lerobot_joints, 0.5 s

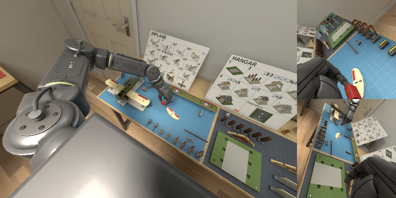R joints 80 114 -86 113 126 -68 -70, 300 -448 1043, 0 0 -100, 50 86 0, 28, tips 12 12 105, 13 67 105, 5 37 62, -9 34 55, -18 33 50. L joints 81 53 -107 104 110 -40 -55, 444 140 897, 1 0 -100, -1 100 0, 12, tips 12 -22 104, 13 -57 105, 6 -38 53, -8 -35 48, -18 -35 43. Torso joints 772. Base. Head 32 56. Camera 112 37 1430, 47 30 -83, 54 -84 0
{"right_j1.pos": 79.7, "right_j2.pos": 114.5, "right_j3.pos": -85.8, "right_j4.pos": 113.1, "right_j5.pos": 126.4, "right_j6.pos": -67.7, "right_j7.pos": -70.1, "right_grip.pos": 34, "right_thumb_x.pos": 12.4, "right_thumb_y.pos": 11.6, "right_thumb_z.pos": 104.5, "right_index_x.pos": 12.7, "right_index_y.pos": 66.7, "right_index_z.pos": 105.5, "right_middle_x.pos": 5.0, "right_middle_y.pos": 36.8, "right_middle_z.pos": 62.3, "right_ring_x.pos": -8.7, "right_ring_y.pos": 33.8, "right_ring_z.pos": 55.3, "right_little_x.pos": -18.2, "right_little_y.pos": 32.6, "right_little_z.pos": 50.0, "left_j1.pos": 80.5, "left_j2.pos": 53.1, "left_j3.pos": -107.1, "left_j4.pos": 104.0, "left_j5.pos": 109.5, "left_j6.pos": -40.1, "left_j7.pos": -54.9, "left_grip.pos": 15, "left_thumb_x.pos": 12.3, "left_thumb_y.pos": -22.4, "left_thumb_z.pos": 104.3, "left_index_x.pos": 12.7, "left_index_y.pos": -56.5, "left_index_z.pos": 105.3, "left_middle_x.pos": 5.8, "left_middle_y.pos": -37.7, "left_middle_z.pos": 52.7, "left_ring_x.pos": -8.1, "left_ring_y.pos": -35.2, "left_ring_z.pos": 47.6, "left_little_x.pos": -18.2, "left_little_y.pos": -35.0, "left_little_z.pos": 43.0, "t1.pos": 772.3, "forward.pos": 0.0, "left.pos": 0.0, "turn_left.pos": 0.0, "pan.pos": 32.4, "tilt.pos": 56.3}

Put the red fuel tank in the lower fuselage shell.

{"right_j1.pos": 79.7, "right_j2.pos": 114.4, "right_j3.pos": -85.7, "right_j4.pos": 113.1, "right_j5.pos": 126.4, "right_j6.pos": -67.7, "right_j7.pos": -69.9, "right_grip.pos": 35, "right_thumb_x.pos": 12.5, "right_thumb_y.pos": 11.6, "right_thumb_z.pos": 104.5, "right_index_x.pos": 13.0, "right_index_y.pos": 66.8, "right_index_z.pos": 105.4, "right_middle_x.pos": 5.1, "right_middle_y.pos": 36.8, "right_middle_z.pos": 62.4, "right_ring_x.pos": -8.8, "right_ring_y.pos": 33.8, "right_ring_z.pos": 55.2, "right_little_x.pos": -18.0, "right_little_y.pos": 32.6, "right_little_z.pos": 50.1, "left_j1.pos": 80.9, "left_j2.pos": 76.0, "left_j3.pos": -104.5, "left_j4.pos": 104.3, "left_j5.pos": 121.2, "left_j6.pos": -54.3, "left_j7.pos": -79.3, "left_grip.pos": 0, "left_thumb_x.pos": 12.8, "left_thumb_y.pos": -30.5, "left_thumb_z.pos": 102.4, "left_index_x.pos": 13.9, "left_index_y.pos": -47.8, "left_index_z.pos": 103.3, "left_middle_x.pos": 5.8, "left_middle_y.pos": -37.7, "left_middle_z.pos": 52.6, "left_ring_x.pos": -8.2, "left_ring_y.pos": -34.5, "left_ring_z.pos": 48.1, "left_little_x.pos": -17.9, "left_little_y.pos": -35.0, "left_little_z.pos": 42.9, "t1.pos": 771.8, "forward.pos": 0.0, "left.pos": 0.0, "turn_left.pos": 0.0, "pan.pos": 32.4, "tilt.pos": 56.3}
